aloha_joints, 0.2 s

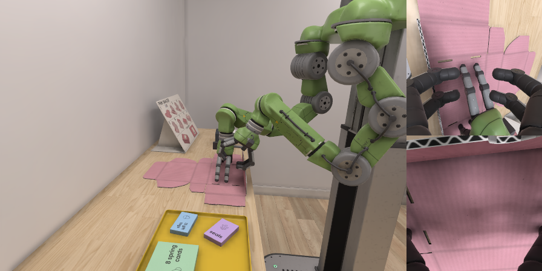R joints -26 -23 65 66 128 137 68, 421 -35 -4, 2 0 -100, 7 100 0, 126, tips 19 -101 127, 18 103 128, -18 103 128, -18 -102 128. L joints -31 -40 51 115 122 124 -19, 398 79 85, 49 0 -87, 87 0 49, 42, tips 18 31 131, 18 -27 130, -18 -29 130, -18 31 131. Torso joints 656. Base. Camera 405 917 418, 11 -96 -26, -99 -12 1
[-0.542, -0.692, 0.886, 2.005, 2.127, 2.172, -0.325, 0.34, 0.018, 0.031, 0.131, 0.018, -0.027, 0.130, -0.018, -0.029, 0.130, -0.018, 0.031, 0.131, -0.447, -0.402, 1.132, 1.157, 2.233, 2.388, 1.188, 1.00, 0.019, -0.101, 0.127, 0.018, 0.103, 0.128, -0.018, 0.103, 0.128, -0.018, -0.102, 0.128, 0.656, 0.000, 0.000, 0.000]

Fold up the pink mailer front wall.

[-0.404, -0.657, 1.140, 1.764, 2.036, 2.461, -0.631, 0.35, 0.018, 0.031, 0.131, 0.018, -0.030, 0.131, -0.018, -0.030, 0.131, -0.018, 0.030, 0.130, -0.446, -0.408, 1.121, 1.158, 2.240, 2.385, 1.193, 1.00, 0.019, -0.100, 0.128, 0.018, 0.099, 0.131, -0.018, 0.103, 0.128, -0.018, -0.100, 0.130, 0.655, 0.000, 0.000, 0.000]
